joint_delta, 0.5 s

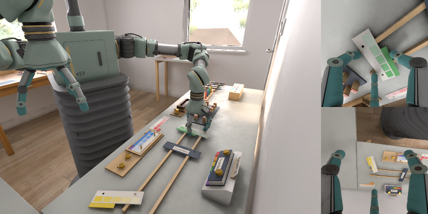R joints 103 38 -77 113 -121 134 119, 421 -163 289, 0 0 -100, 0 100 0, 142, tips 0 -82 147, 71 41 147, -71 41 147. L joints 80 60 -96 109 -128 94 -51, 446 329 26, 0 1 -100, 28 -96 -1, 74, tips 0 49 147, 37 -22 147, -38 -22 146. Torso joints 302. Base. Camera 910 -190 460, -74 52 -43, 59 81 -3

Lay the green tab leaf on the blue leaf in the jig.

R500499499499500500499500 L495499500498501494501480t500492500i495503500m504502500 B500500500
